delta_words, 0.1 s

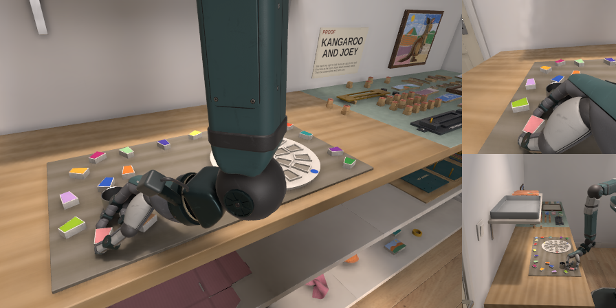R -168 298 295, -69 67 -27, -39 -3 92, 18, tips 18 24 125, 16 70 126, 6 44 72. Base. Camera 318, 2 48 88, 100 -4 0

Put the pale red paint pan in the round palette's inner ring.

R up 6 tipaway 1 ccw 1 tipright 1 open 1t499500500i500500500m500500500 B500500500
